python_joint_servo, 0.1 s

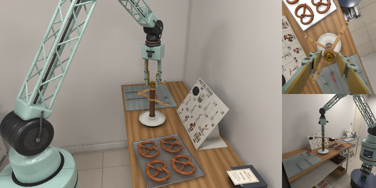R joints 47 32 98 0 50 -14, 553 -567 299, 0 0 -100, 54 84 0, 52. Torso joints 155. Base. Camera -647 -336 862, 88 -11 -47, -14 -99 -2
arm.servo_j([0.825, 0.564, 1.714, -0.003, 0.867, -0.250])
arm.gripper.move(0.052)
torso.move(0.155)
base.move(0.000, 0.000, 0.000)

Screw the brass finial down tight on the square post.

arm.gripper.move(0.014)
